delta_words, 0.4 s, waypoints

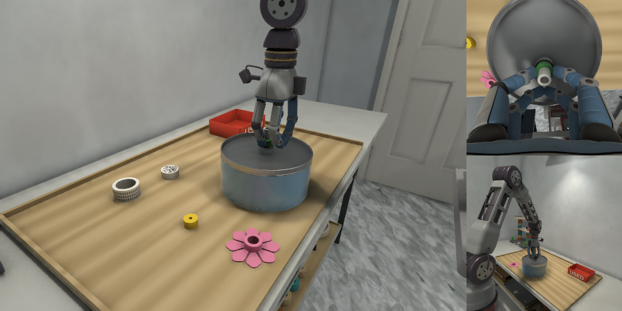R 90 227 542, 1 100 0, 59 0 81, 22, tips 18 -18 147, 18 20 147, -18 5 143, -18 -6 143. Base. Camera 362, 1 44 90, 100 -1 0

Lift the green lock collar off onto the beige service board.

R right 3 away 16 ccw 55 close 15t500515494i500479492m500492496r500508496 B500500500
